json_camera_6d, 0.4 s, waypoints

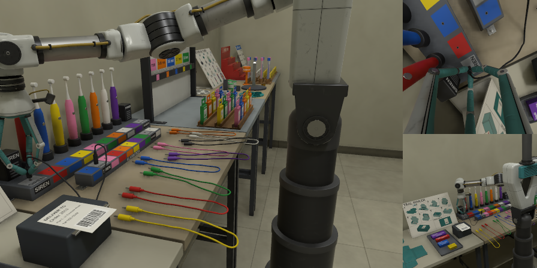R -437 90 787, 1 95 32, 22 31 -93, 7, tips 0 -11 198, 8 6 198, -7 6 197. Base. Camera 391, -1 -95 -31
{"arm": {"position": [-0.437, 0.090, 0.787], "rotation": [0.975, -0.081, 0.207, 0.222, 0.307, -0.926], "gripper": 0.007, "thumb": [0.000, -0.011, 0.198], "index": [0.008, 0.006, 0.198], "middle": [-0.007, 0.006, 0.197]}, "base": [0.000, 0.000, 0.000]}

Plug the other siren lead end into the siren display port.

{"arm": {"position": [-0.438, 0.095, 0.792], "rotation": [0.975, -0.082, 0.206, 0.221, 0.305, -0.926], "gripper": 0.009, "thumb": [0.000, 0.005, 0.192], "index": [-0.012, -0.007, 0.189], "middle": [0.012, -0.007, 0.188]}, "base": [0.000, 0.000, 0.000]}
